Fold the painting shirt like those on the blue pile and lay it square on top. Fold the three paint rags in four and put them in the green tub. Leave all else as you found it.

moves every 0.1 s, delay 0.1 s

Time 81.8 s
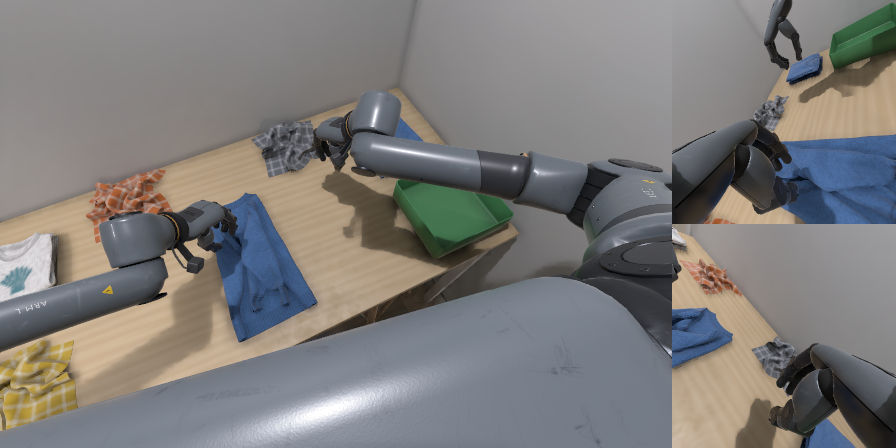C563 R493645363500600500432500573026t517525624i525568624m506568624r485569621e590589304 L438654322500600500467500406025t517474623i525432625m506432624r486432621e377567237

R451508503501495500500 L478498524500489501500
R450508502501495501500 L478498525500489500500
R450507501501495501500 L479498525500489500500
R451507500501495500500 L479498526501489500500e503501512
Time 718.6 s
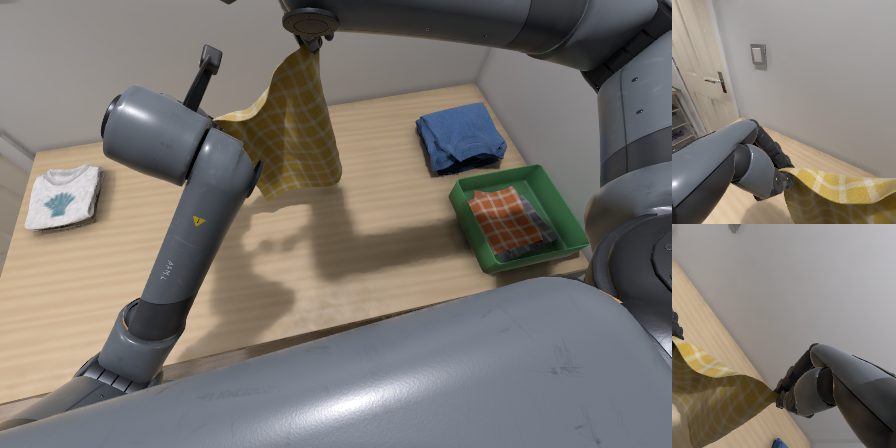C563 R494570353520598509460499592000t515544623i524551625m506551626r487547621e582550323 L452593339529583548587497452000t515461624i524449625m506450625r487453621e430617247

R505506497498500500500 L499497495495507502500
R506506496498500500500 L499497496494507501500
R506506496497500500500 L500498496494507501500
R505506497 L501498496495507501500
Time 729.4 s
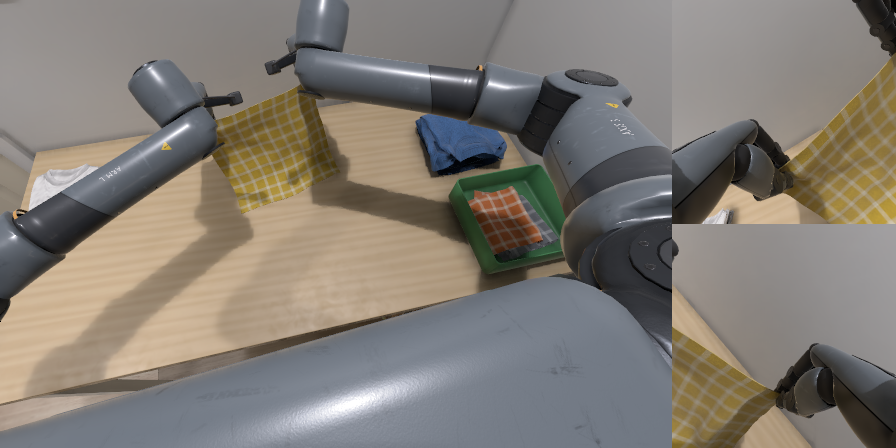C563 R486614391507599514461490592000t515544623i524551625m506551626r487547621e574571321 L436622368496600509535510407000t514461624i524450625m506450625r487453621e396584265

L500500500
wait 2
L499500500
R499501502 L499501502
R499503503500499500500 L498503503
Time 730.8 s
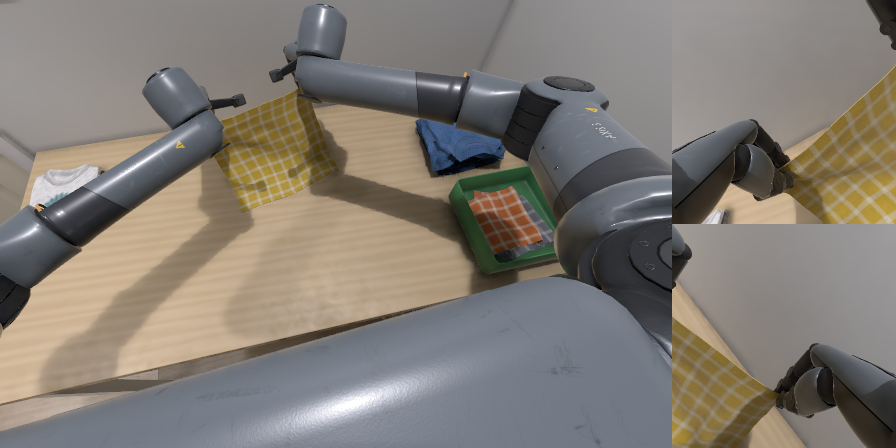C563 R483622397505599514455490589000t515544623i524551625m506551626r487547621e570574322 L432630375495599509540510409000t515461624i524450625m506450625r487453621e400585268

R497516507 L496514508
R498516506500499501500e494504500 L496515506502500501500
R499516503501499502500e497504500 L498515503
R500515500 L500515500
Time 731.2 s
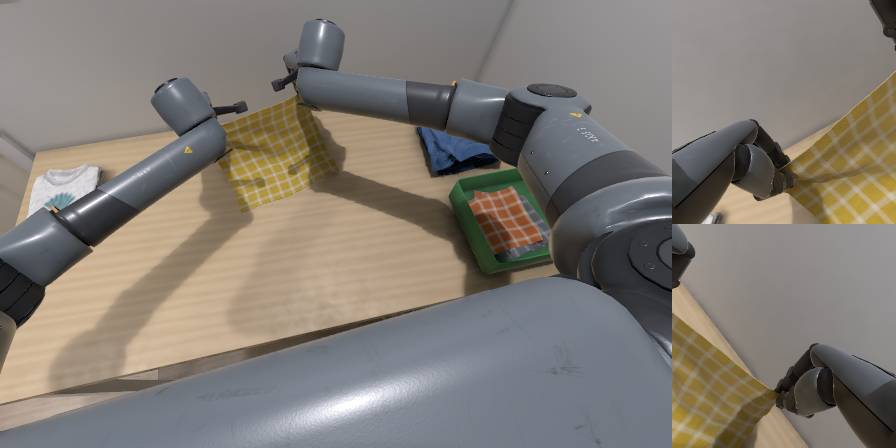C563 R482630400503599515454488588000t515544623i524551625m506551626r487547621e567576321 L431637378494599511540512409000t515461624i524450625m506450625r487453621e403588269

R503516495501500502500 L502514497502500501500
R505516491501500502500 L503513493
R506515488502500502500 L505512491502500501500
R506514487502500502500 L505512490502500501500
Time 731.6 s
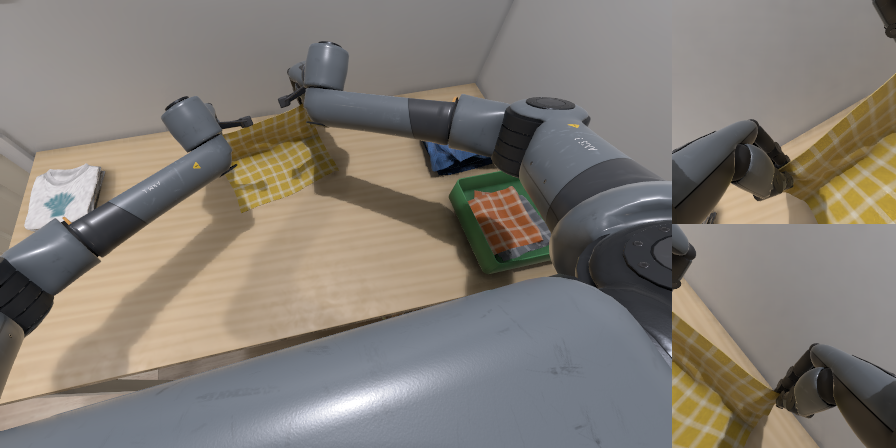C563 R483636398501599516455486588000t515544623i524551625m506551626r487547621e569579320 L432642376493599513540514410000t515461624i524450625m506450625r487453621e403590267

R507514487502500502500 L506512490503500501500
R507513487502499502500 L505511489503500501500
R507512487503499501500 L506510489503500501500e498504492
R506512487503500501500 L506509488503500501500
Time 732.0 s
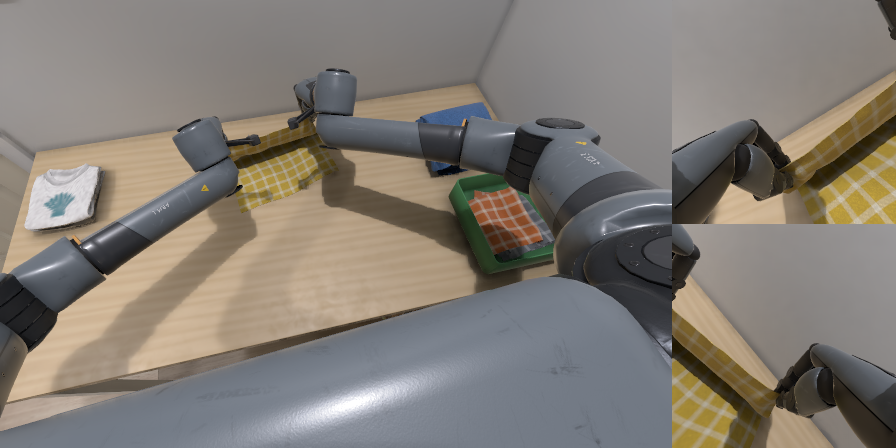C563 R486641392498598520455482587000t515544623i524551625m506551626r487547621e574584316 L434647372492598517540519410000t515461624i524450625m506450625r487453621e403594263

R506513486502500502500 L506509488502500502500
R507513486502500502500 L505510488502500502500
R507512487502500502500 L506510489503500501500
R507512487502499502500 L506509489503500501500
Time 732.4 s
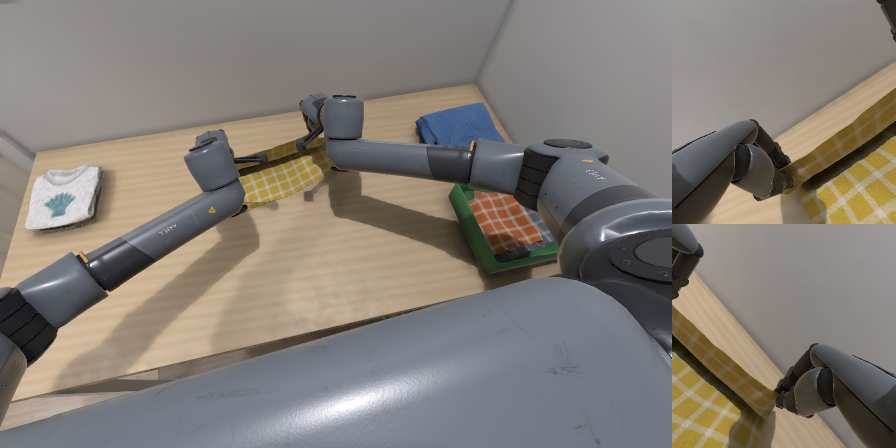C563 R488647387496597523456477587000t515544623i524551625m506551626r487547621e578588311 L436651367489597521539523411000t515461624i524450625m506450625r487453621e403596260

R507512487502499503500 L505508489503500501500
R506512487502499503500 L505507490502500501500
R505510489502500502500e508506491 L504506491502500501500
R504508491502500502500 L504505493502500501500
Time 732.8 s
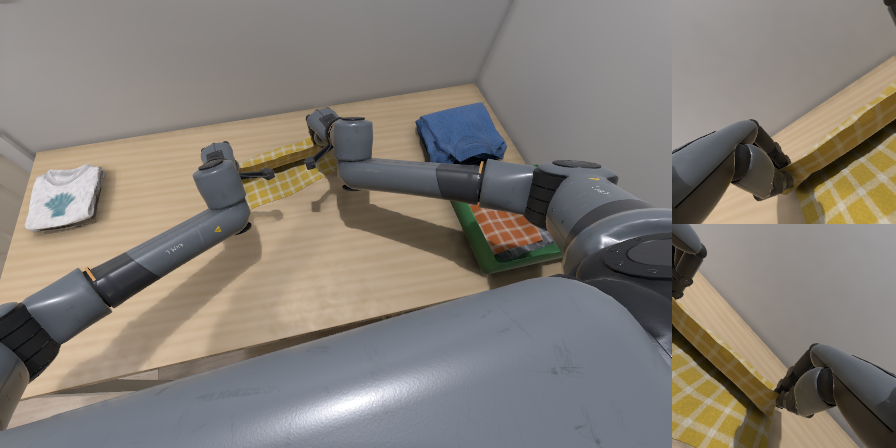C563 R491652381491596527456472585000t515544623i524551625m506551626r487547621e583593305 L439654363488596525539528412000t515461624i524450625m506450625r487453621e403599256

R504507493 L503505495501500501500
R503505495 L502503496501500501500
hold
R500501499 L500501499
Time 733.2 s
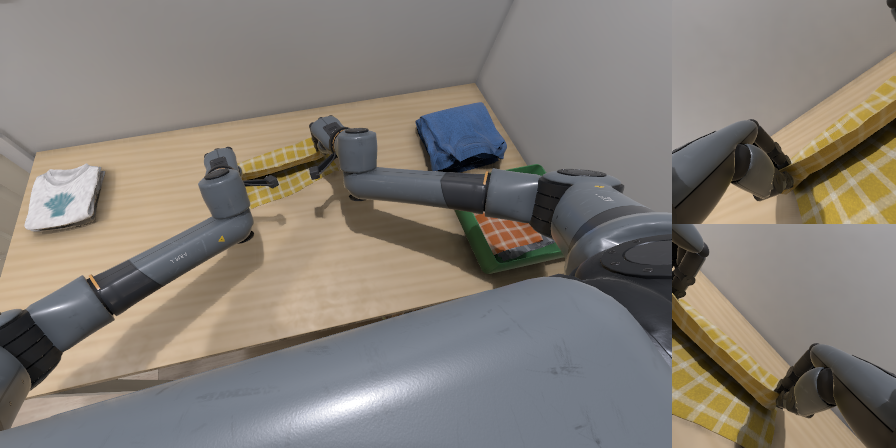C563 R492654379491596528456471585000t515544623i524551625m506551626r487547621e585594303 L440656361486595526539530413000t514461624i524450625m506450625r487453621e403600254

hold
hold
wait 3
R501501498500500501500 L501501498
R503503495501499502500 L503502496
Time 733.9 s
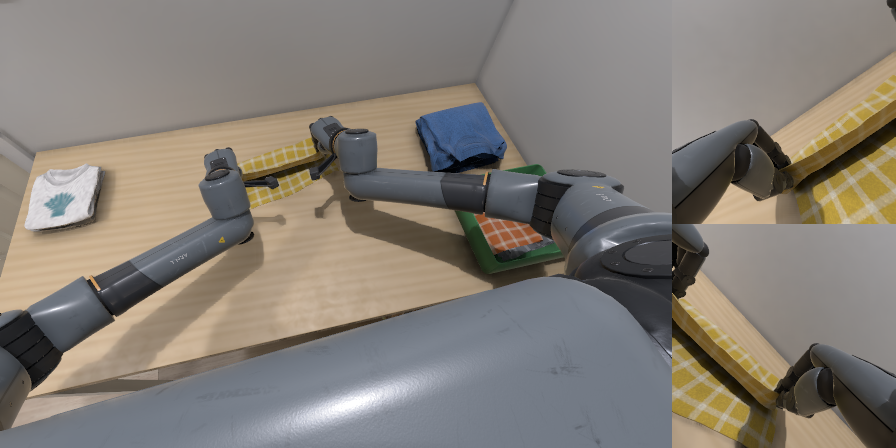C563 R492654379490596528456471585000t515544623i524551625m506551626r487547621e585594303 L440656361486595526539530413000t514461624i524450625m506450625r487453621e404600254

R505506493 L505503494501500500500
R505507492501500501500 L506504493502500501500
R505507492501500502500 L505506492
R504508492501499502500 L505506492e500501498
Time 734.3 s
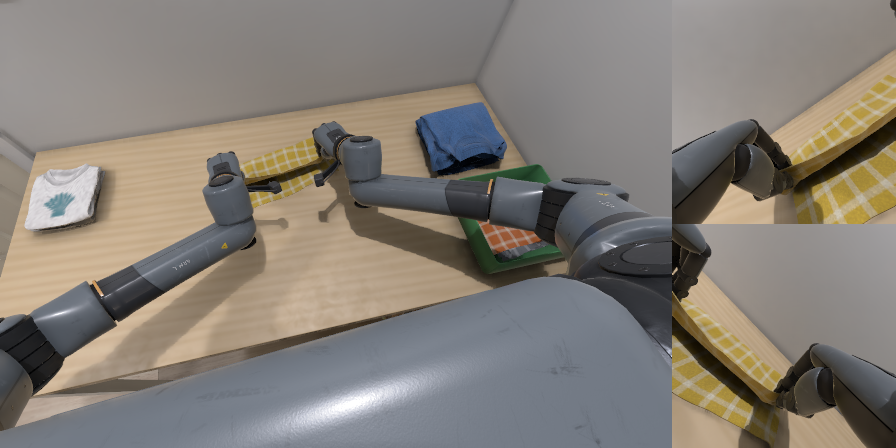C563 R494656377489595529456469585000t515544623i524551625m506551626r487547621e587596300 L441657359486595528539531413000t514461624i524450625m506450625r487453621e404601253

R504509493501499502500 L505506493501500500500
R505510493 L504506494
R504509493501500502500 L504507493501500501500
R504509494 L504507493501500501500
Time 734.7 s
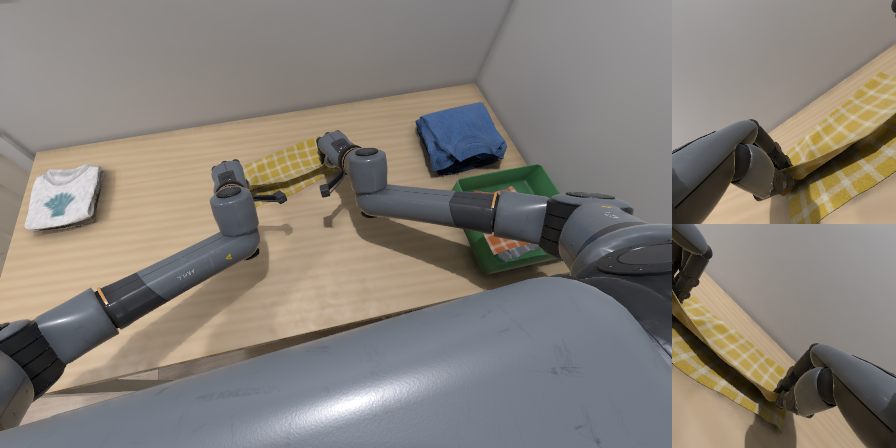C563 R496660374486594530457467584000t515544623i524551625m506551626r487547621e588598296 L443660356486595529538532414000t514461624i524450625m506450625r487453621e404602252

R503508495500499501500 L503506495
R502507496500499501500 L502504497501500500500
R501504498 L501503498
hold
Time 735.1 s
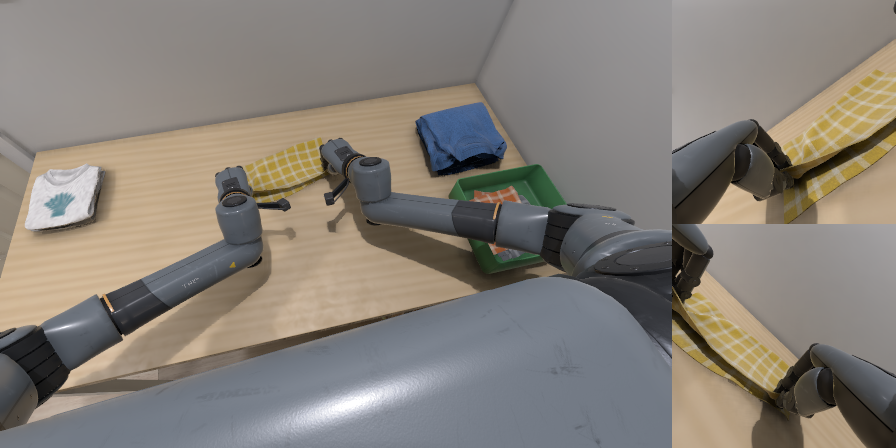C563 R497663372484594530457466583000t515544623i524551625m506551626r487547621e589600293 L445662354485594530538534414000t514461624i524450625m506450625r487453621e405604250

hold
L500500500
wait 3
R500501500
L500501500
hold
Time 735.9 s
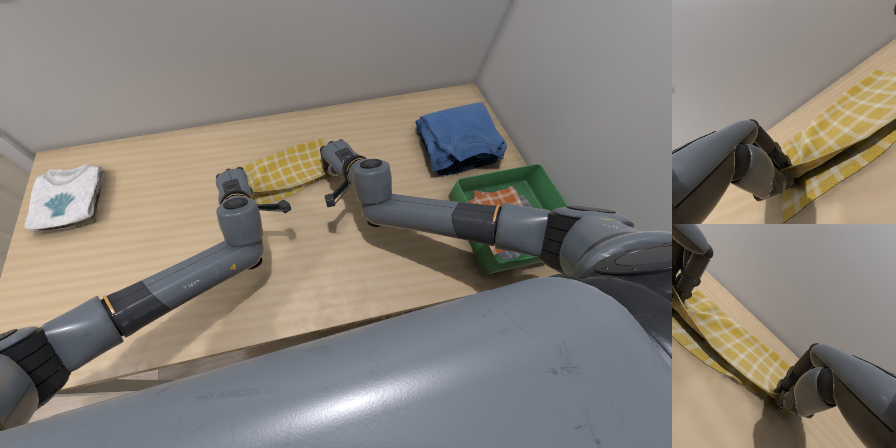C563 R497663371484594530457466583000t515544623i524551625m506551626r487547621e589601292 L445663354485594530538534414000t514461624i524450625m506450625r487453621e405604250

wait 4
R500501500
hold
L500501500
hold
hold
hold
R501501498 L501501498
R502501496 L502501495
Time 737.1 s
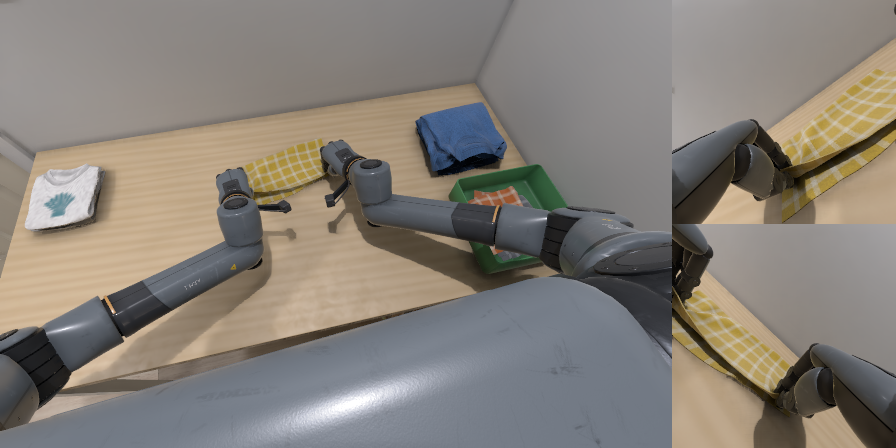C563 R497664371484594530457466583000t515544623i524551625m506551626r487547621e589601292 L445663354485594530538534414000t514461624i524450625m506450625r487453621e406604250

R504501493 L503501493
R505501492 L504501492
R505502491 L505500492
R504502491 L505500491
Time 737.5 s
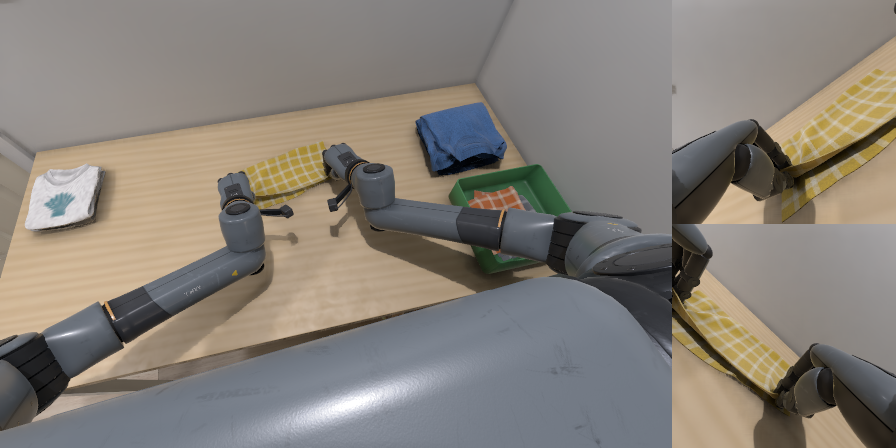C563 R499664368484594531457465583000t515544623i524551625m506551626r487547621e591601290 L447663350485594531538534414000t514461624i524450625m506450625r487453621e405605248

R504502491 L504501492
R504502492 L503501493
R503502494 L503501495
hold
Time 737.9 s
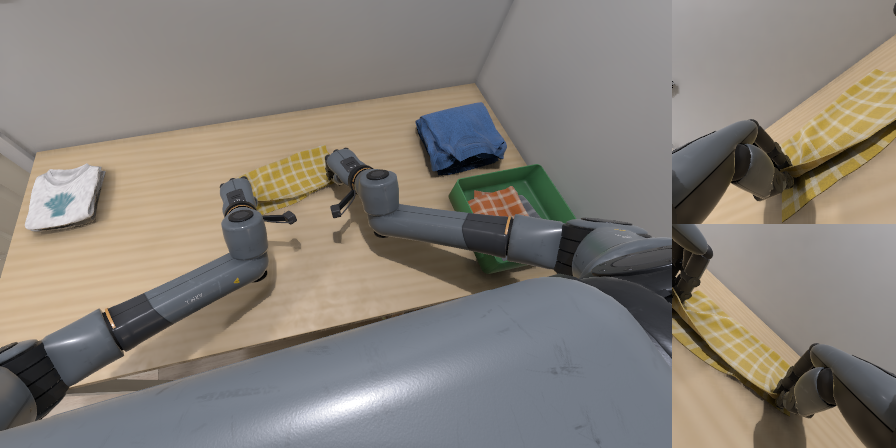C563 R500664365484594531457465583000t515544623i524551625m506551626r487547621e593601288 L448663347485594531538534414000t514461624i524450625m506450625r487453621e405605246

hold
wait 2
R502502497 L501501498
R503502494 L502501495
R505502491 L504501491
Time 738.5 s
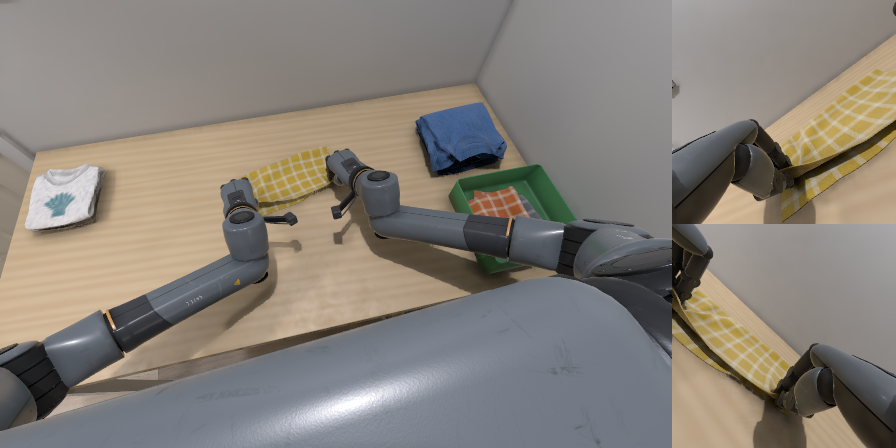C563 R501664364484594531457465583000t515544623i524551625m506551626r487547621e594601287 L448663347485594530538534414000t514461624i524450625m506450625r487453621e405606246

R506502489 L506500489
R506502488 L507501488
R506502488 L506501488
R507502488 L506501488
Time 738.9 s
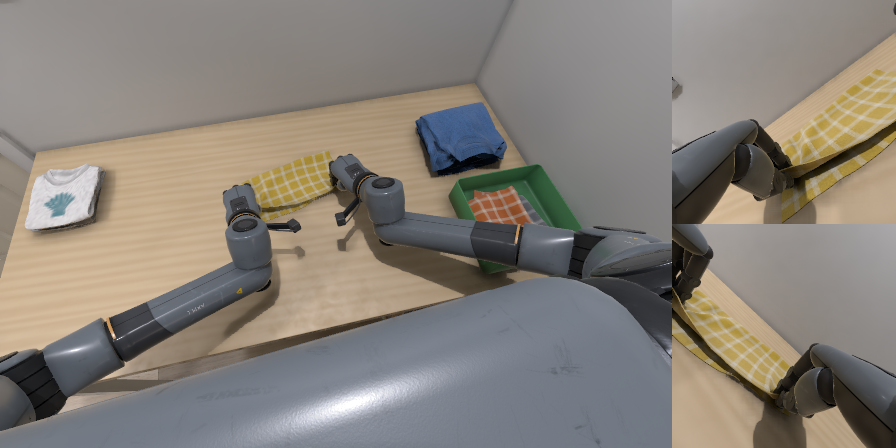C563 R503663360484594531457465583000t515544623i524551625m506551626r487547621e597601283 L451663342485594531538534414000t514461624i524450625m506450625r487453621e405607243

R507502487 L507501488
R506502487 L507501488
R506502487 L507501488
R507502487 L506501488
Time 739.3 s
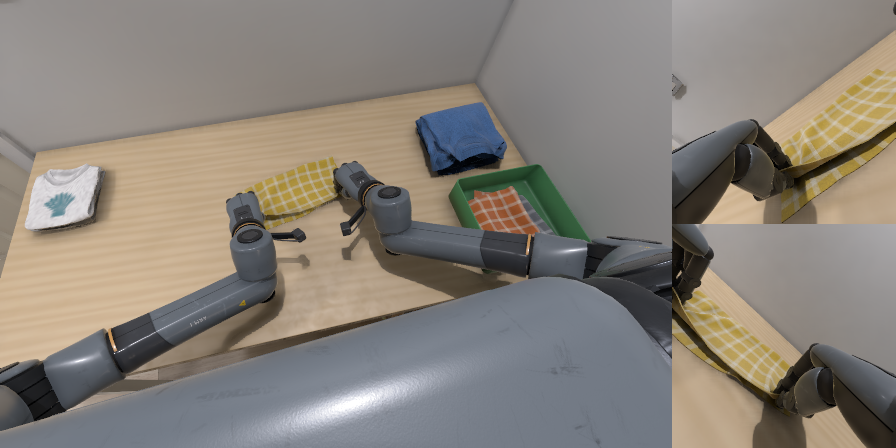C563 R505663355484594531457465583000t515544623i524551625m506551626r487547621e600600280 L453663337485594531538534414000t514461624i524450625m506450625r487453621e406607241

R507502487 L506500488
R506502488 L506501488
R506502489 L505501489
R505502491 L505501492
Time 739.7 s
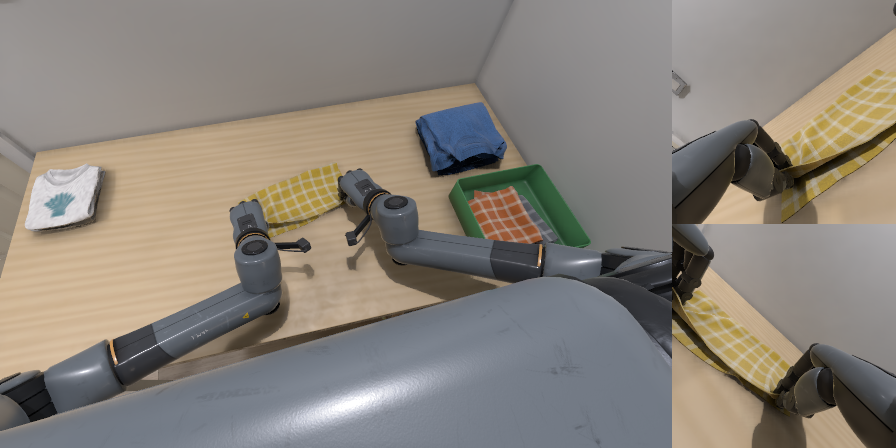C563 R508663350484594531457465583000t515544623i524551625m506551626r487547621e602600276 L456663332485594530538534414000t514461624i524450625m506450625r487453621e406608238

R504502493 L504501494
hold
hold
hold
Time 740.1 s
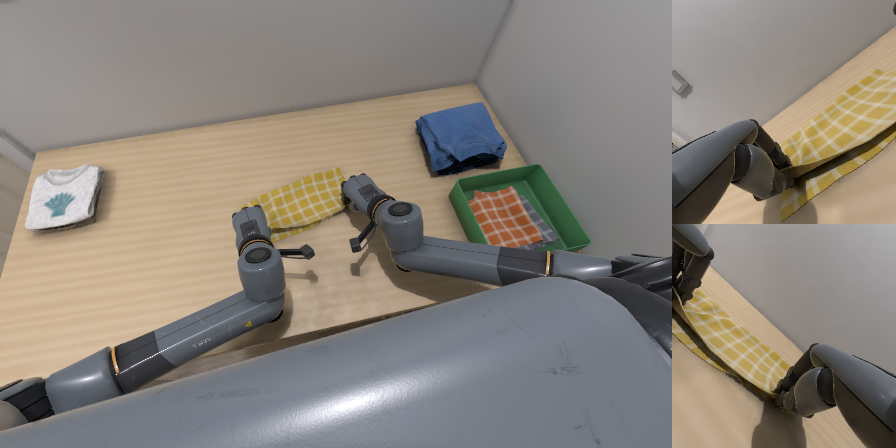C563 R510663347484594531457465583000t515544623i524551625m506551626r487547621e604599274 L457663329485594531538534414000t514461624i524450625m506450625r487453621e406609236

R500501500 L500499500
R500499500 L500498500
R500498500 L500497500
R500497500 L500497501
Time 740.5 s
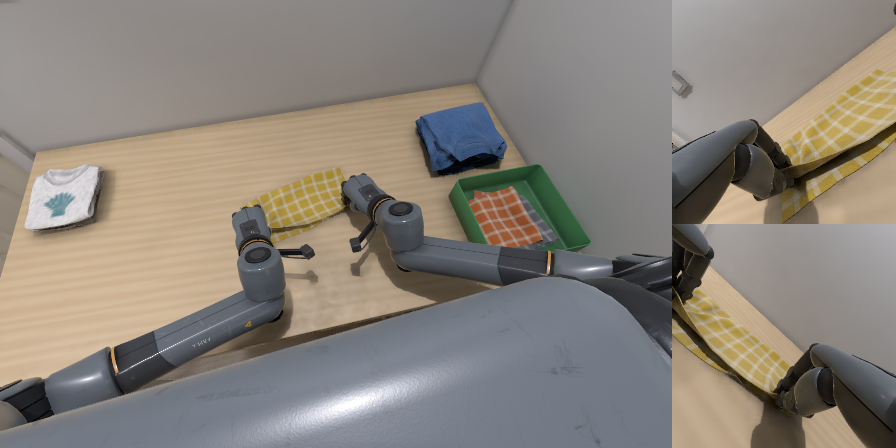C563 R510663347484594531457465583000t515544623i524551625m506551626r487547621e604599274 L457663329485594530538534414000t514461624i524450625m506450625r487453621e406609236

L500498500
L500499500
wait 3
R500499499t506526488i499483493m500489494r500501500 L500499499t506472488i499516493m500510495r500499500
R500499498t504513494i500494497m500498497r499508501 L501499498t504484494i500506497m500500498r499492501
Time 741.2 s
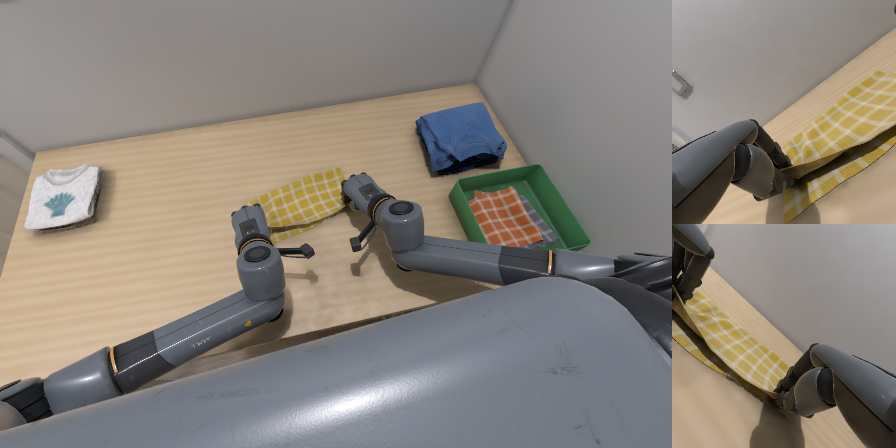C563 R510662347484594531457465583000t515544623i524551625m506551626r487547621e605599274 L457662329485594530538534414000t514461624i524450625m506450625r487453621e406609236

R501499497t502490500i501513501m500511499r499516502 L502499497t503506499i501487500m500487500r498480501
R502499497t502482500i502522500m500521499r498527502 L502499496t502519500i502477500m500477500r498477501
R502498497t503474501i502521500r498520500 L502499496t502523500i502478500m500480500r499484500
R502498497t501479500i501515499m500513499r499511499 L502499496t500518501i502483500r499493499
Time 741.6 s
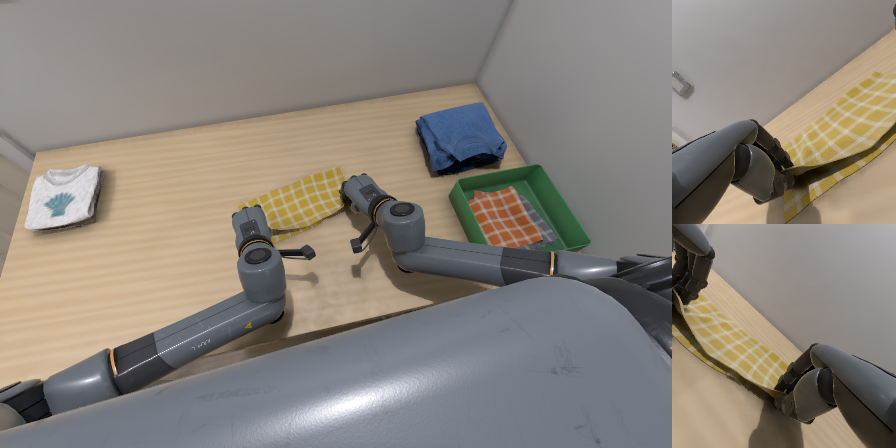C563 R510662346484594531457465583006t516538623i525560626m506560625r486563623e605598273 L458662328485594530538534414009t517465623i525441625m506439625r486436622e406609235

R502499497t500489500m500507499r500504498 L502498496t500507500i501493500m500494500r499494499
R502499496m500504500 L502498496t500501500i500498500m500497500
Rt499498500 L501499497
R501499498t500498500 L501499498
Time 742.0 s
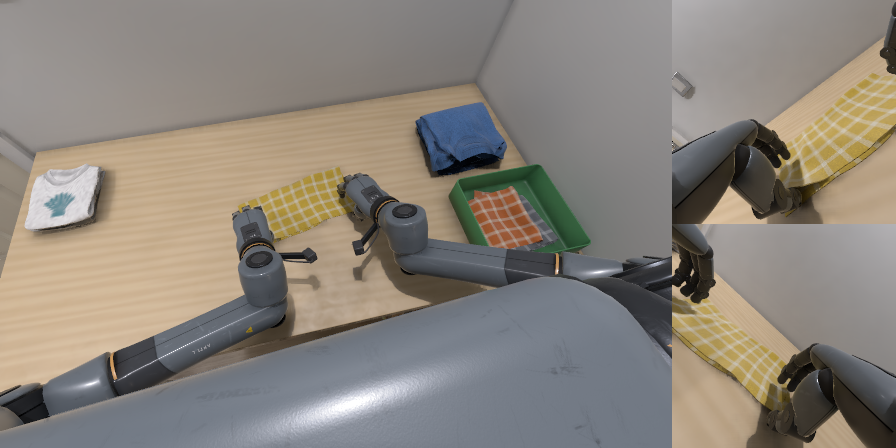C563 R511661344484594531457465583039t517519623i526575625m506575624r485575621e606598272 L459661326485594530538534414041t517482623i526425625m506425625r485425621e406609234

hold
Rt500500501 L500500499
Rt500501500
Rt500501500
R500499500 L500499500
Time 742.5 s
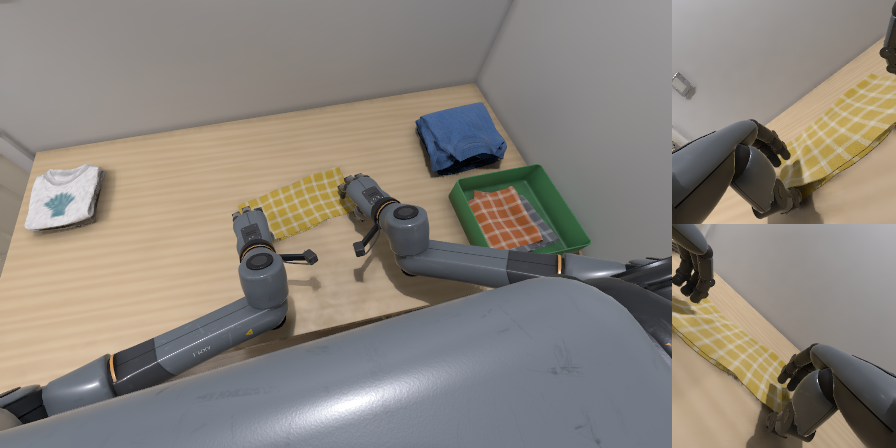C563 R511661344484594531457465583040t517519624i526575625m506575625r485575621e607597272 L459661326485594530538534414040t517482623i526425625m506425625r485425621e406609234

R500494500499501500500 L501495500499501499500
R500489499497502499500 L501490499497501499500
R501484499495502498500 L501484498495501499500e494495503
R501481499494503497500 L501481499494502498500e492494505
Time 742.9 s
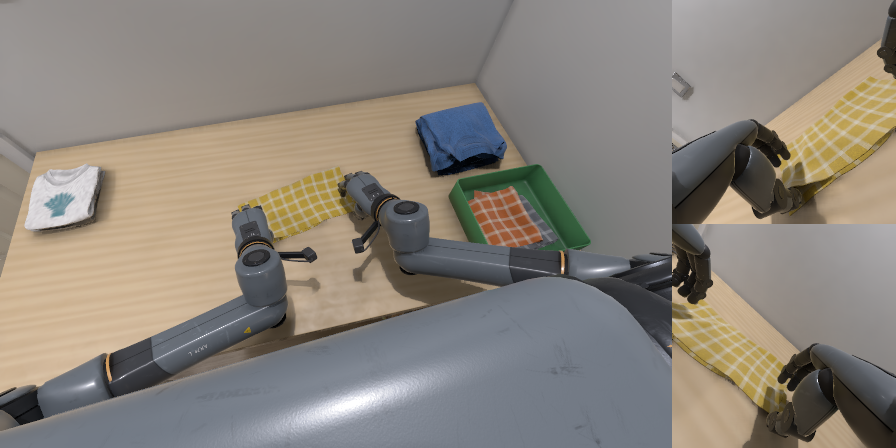C563 R512657344486595527458469586040t517519624i526575625m506575625r485575621e608595274 L459657325486595527537530412040t517482623i526425625m506425625r485425621e405608234

R500482500494503497500 L500482501494504498500
R499484500494504498500 L499484502494506498500
R499485501495505498500e499493512 L499486502494507498500
R499485501495505498500 L498486504495507499500
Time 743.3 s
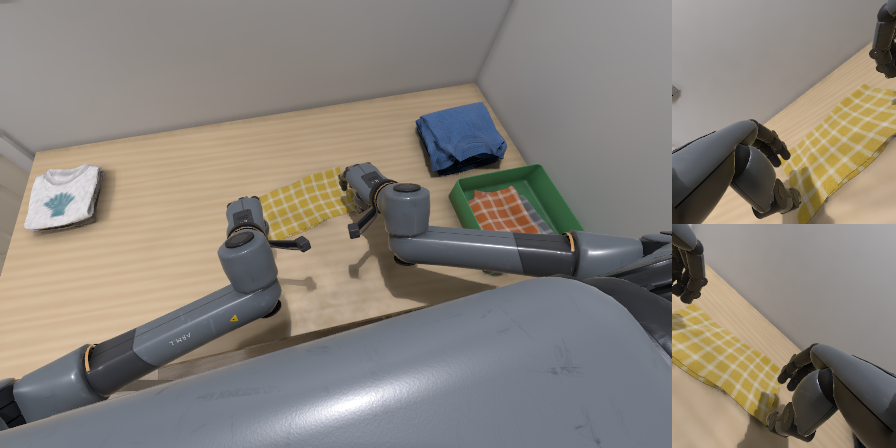C563 R512650343489597520461477590040t517519624i526575625m506575625r485575621e609592278 L460650325491598520532522408040t517482623i526425625m506425625r485425621e402606235

R499487502495505498500 L497487506495507499500
R499489503495505498500 L496489507495507499500
R499490503495505498500 L496490508495508499500
R499491503495505498500 L495492509495507499500
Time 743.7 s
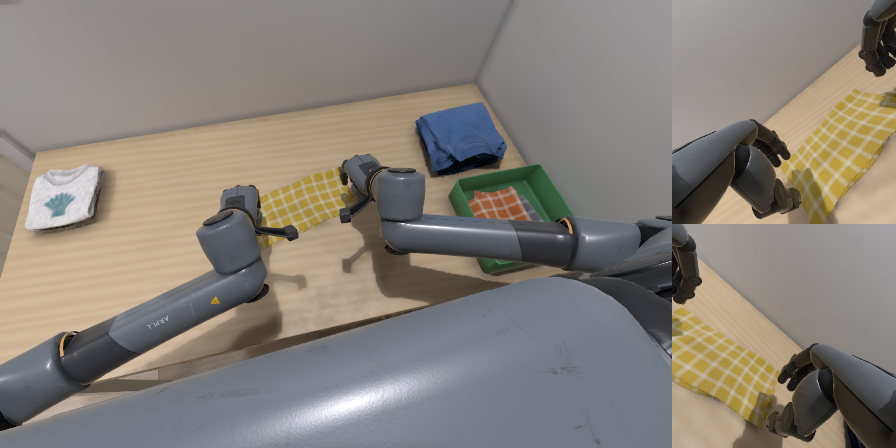C563 R511645344494599512468487594040t517519624i526575625m506575625r485575621e607590284 L458645328494599512521513403040t517482623i526425625m506425625r485425621e397601239

R498494503496504499500 L495494508496506499500
R498497502497502499500 L497496506497504499500
R500499501 L498498504498502499500
hold
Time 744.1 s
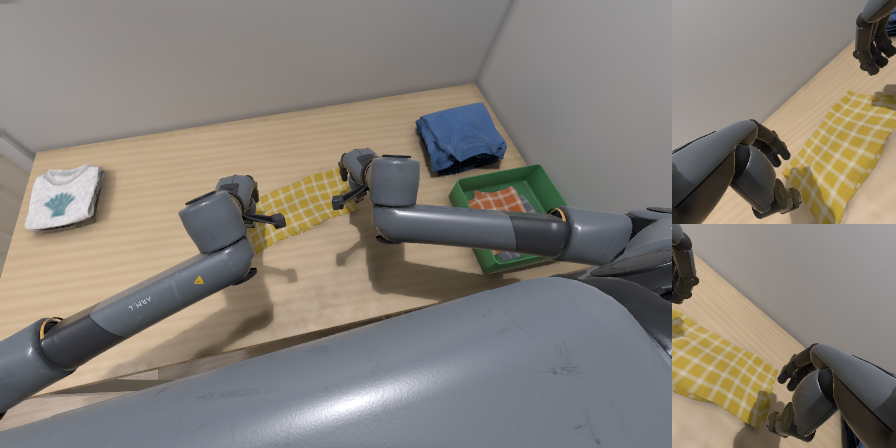C563 R511643344496600508472492595040t517519624i526575625m506575625r485575621e605591286 L457643330496600508515508401040t517482623i526425625m506425625r485425621e395598241

hold
hold
hold
R499500500500502500500 L500500501500502500500t500498500i500501500m500501500r500501500
R498500499 L500500502500503500500t500499500
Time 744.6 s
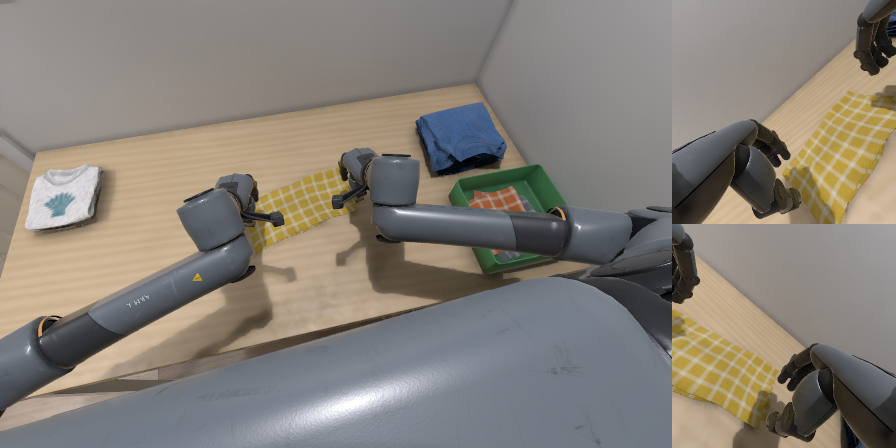C563 R511643344496600508473491596040t517519624i526575625m506575625r485575621e605591286 L457643331497600508513508401040t517482623i526425625m506425625r485425621e395598241

R498500498500503500500 L499500504500505500500t500499500
R497500497499504500500 L499500506499506500500
R496500496499505500500 L499499507499508500500
R496500497499505500500 L499499508499509500500
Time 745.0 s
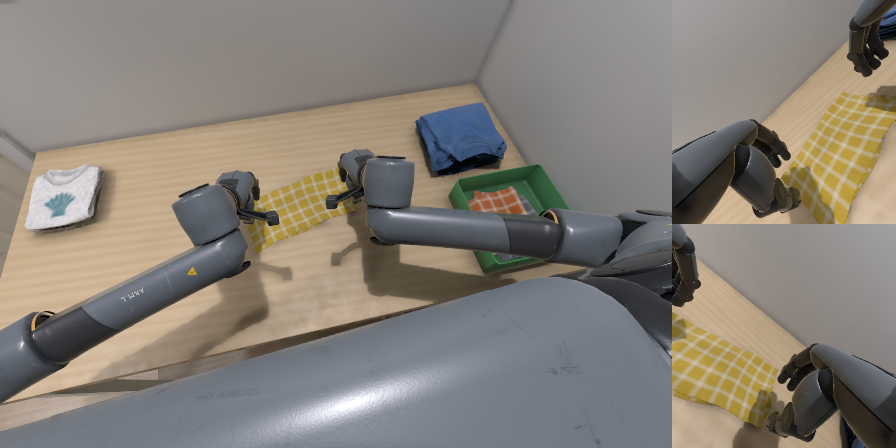C563 R510643343496600507478492597040t517519624i526575625m506575625r485575621e603593286 L457643333497600507504507400038t517481623i526426625m506426625r485425621e393596242

R495500496499506499500 L499500508499510500500
R495500496499506499500 L499500509499511500500e493488507
R494500496499507500500 L499500510499512500500e492486509
R494500496499507500500e490508504 L500500510499512500500
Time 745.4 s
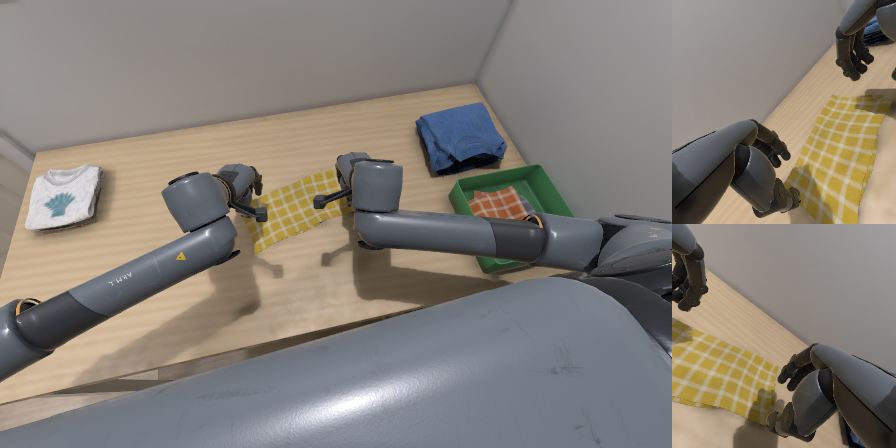C563 R508643342497600506487494599040t517519624i526575625m506575625r485575621e599597286 L456643337498600506488505401038t517481623i526426625m506426625r485426621e390591245

R494501495499507500500e488508504 L500500510499513499500
R493501495499507499500e487509502 L500499510499513499500
R493501496499508499500e486510502 L501499509499513500500
R493500497499508500500 L501500509499513500500
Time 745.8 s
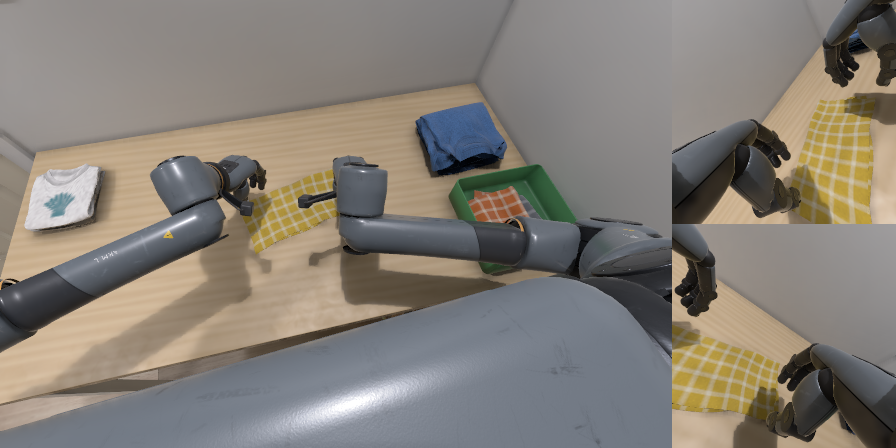C563 R505644340498600504497496600040t517519624i526575625m506575625r485575621e595600287 L456643340499600504471504404038t517481623i526426625m506426625r485426621e389587248

R493501496499507500500 L501500509499513500500
R492501496499507500500 L501500509499512500500
R492501497499508500500 L502499508499512500500
R492501497499508499500 L501499508499513500500
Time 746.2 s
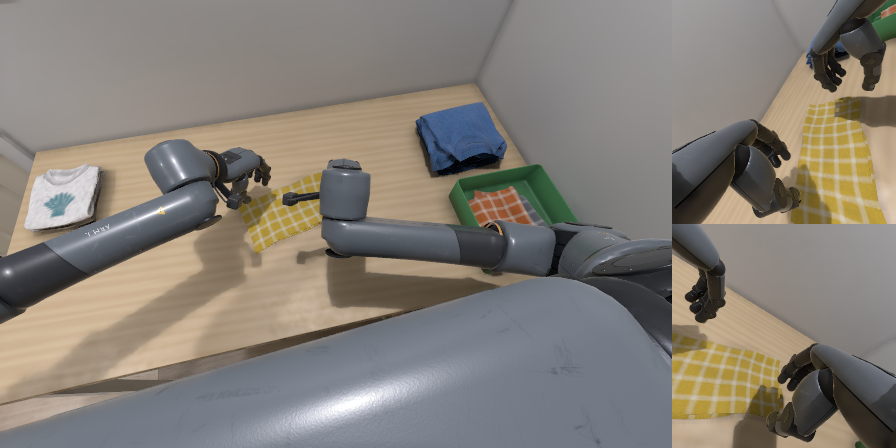C563 R502644338499600502510498599040t517519624i526575625m506575625r485575621e587605288 L457643345499600503452502413038t517481623i526426625m506426625r485426621e388580255

R492501497499507499500 L502500507498513499500
R492501498499507500500 L502500507498513499500
R492501499499507500500 L503500507499513500500
R493501499499507500500 L503499507499513500500
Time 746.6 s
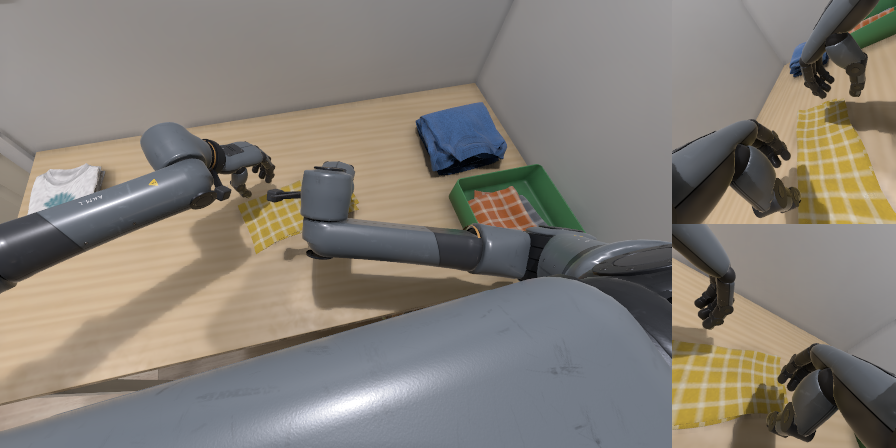C563 R499645337500600501520499598040t517519624i526575625m506575625r485575621e582608288 L458643347500600501437501422038t517481623i526426625m506426625r485426621e388576259

R492501498499508500500 L503500505499513500500
R491502498500508500500 L503500505500513500500
R491503499500507500500 L503502505500513500500
R491504499500507500500 L504504506500513500500
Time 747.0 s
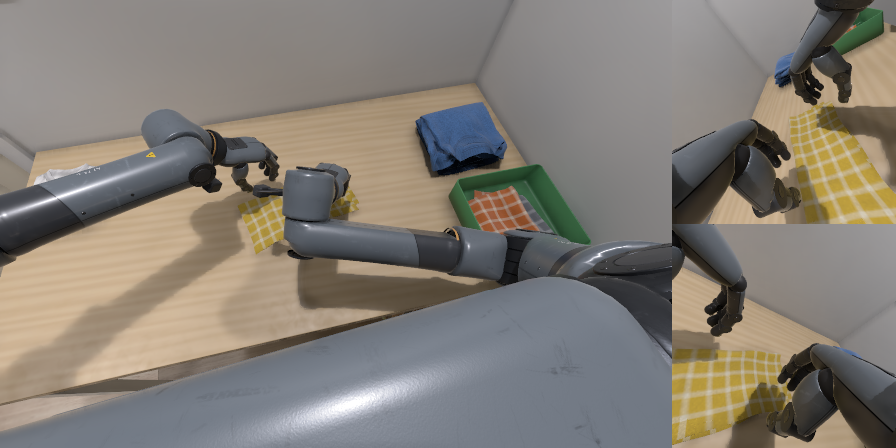C563 R495646337500600500532500595040t517519624i526575625m506575625r485575621e573611288 L459644350500600500422500438038t517481623i526426625m506426625r485426621e390571266

R492504499500508500500 L505505506500513500500
R491505499500508501500e485503501 L505505506500513500500
R491505499500507501500 L506505505501513500500
R490505498500507500500 L507506505501513500500
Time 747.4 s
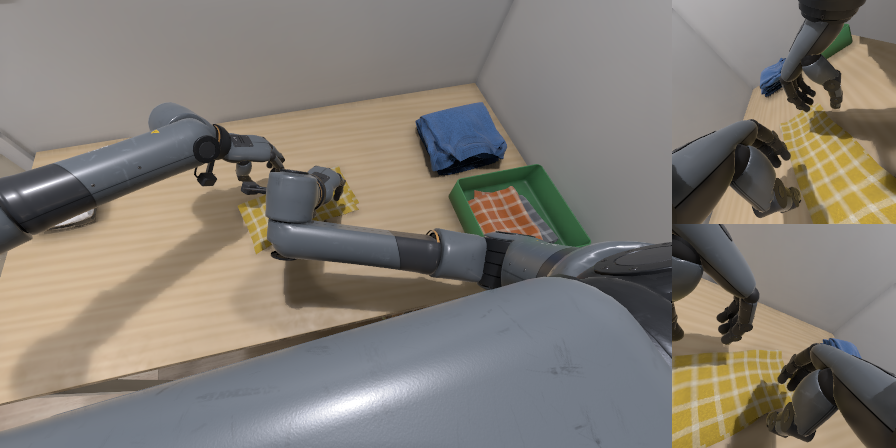C563 R492648336499600500541501591040t517519624i526575625m506575625r485575621e568612288 L461646352500600500412500452038t517481623i526426625m506426625r485426621e393571270

R491506498500508500500 L507507505500513500500
R490507498500508500500 L507507505500513499500
R490507499500507500500 L508508505500513499500
R490507498500507500500 L508509504500512500500
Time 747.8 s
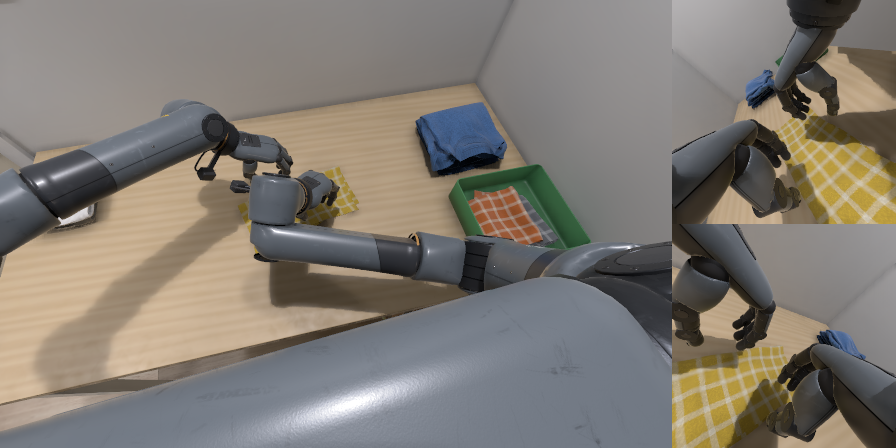C563 R487651335499600499553501585040t517519624i526575625m506575625r485575621e559614287 L465650355501600501404501473038t517481623i526426625m506426625r485426621e401575276

R490507498500507501500 L508508504500512500500
R491507498501507501500 L508508503500512500500
R492506499501506500500 L507508502500511500500e516502511
R492506499500505500500 L507507502500509500500
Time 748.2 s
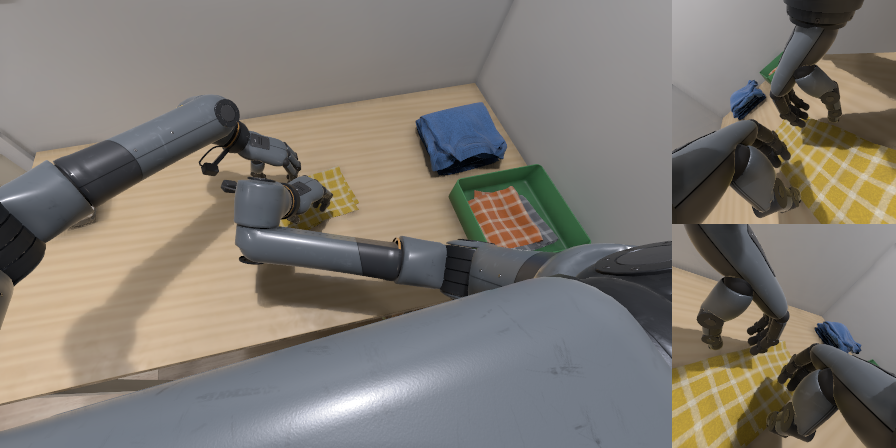C563 R483654335499600500561501579040t517519624i526575625m506575625r485575621e553615286 L468653356502600500400502490038t517481623i526426625m506426625r485426621e408577281

R493505499500505500500 L506506503501508500500
R494505499500504500500 L505505502501507500500
R495503499500503501500 L504504501500505501500
R497502500500502501500 L503502501500504500500
